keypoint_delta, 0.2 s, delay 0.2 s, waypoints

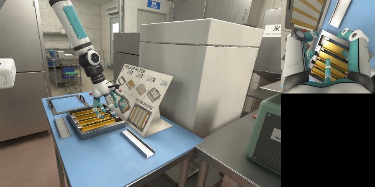R -123 319 686, 36 93 1, -93 36 -7, 90, tips 0 -53 146, 50 -16 146, 32 43 147, -31 43 146, -50 -16 147. Base. Camera 408, 1 32 95, 100 -4 0

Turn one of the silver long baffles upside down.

R551497483484492394508501497t500500500i500500500m500500500r500499500l500500500 B500500500
